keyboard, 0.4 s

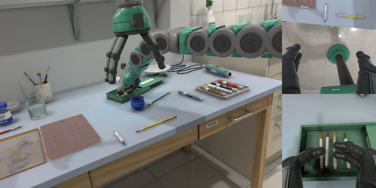R -120 363 995, -45 78 43, 68 -1 73, 17, tips 0 -18 130, 12 17 131, -12 16 130. L -24 136 527, 0 100 0, 85 0 52, 126, tips 0 75 145, 12 -74 147, -12 -74 147. Camera 384, -4 36 93, 99 10 0

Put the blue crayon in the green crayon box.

R> r48 s33 k2 e1 l1 z4 thumb 0 -2 1 index 0 2 0 middle 0 3 1 L> a23 s30
